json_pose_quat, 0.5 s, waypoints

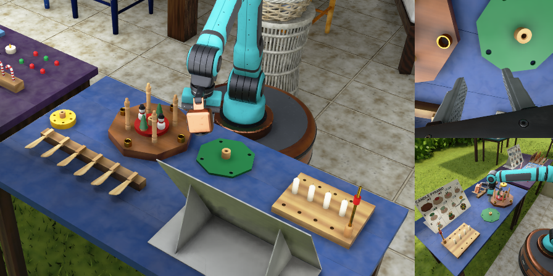R 719 195 129, 5 2 -100, -44 90 -1, 50. Camera 1942 958 1230, -67 -40 -62, -54 84 5
{"arm": {"position": [0.719, 0.195, 0.129], "rotation": [0.026, -0.227, 0.974, 0.002], "gripper": 0.050}}

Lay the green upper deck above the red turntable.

{"arm": {"position": [0.664, 0.260, 0.057], "rotation": [-0.001, -0.186, 0.982, -0.001]}}
